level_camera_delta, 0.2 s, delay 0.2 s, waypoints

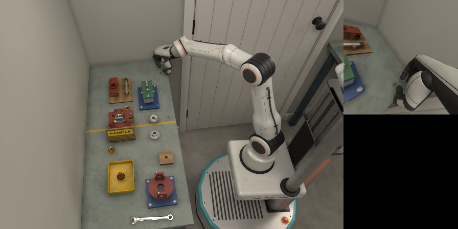R -55 1125 1129, -4 100 3, -61 -5 79, 12, tips 24 43 155, 25 90 157, 9 62 105, -14 57 94, -30 55 85. Base. Camera 1147, 0 81 59, 100 0 0

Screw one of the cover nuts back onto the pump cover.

R495518495500499499498t501502500i500498499m500500501r500501500l500501500 B500500500
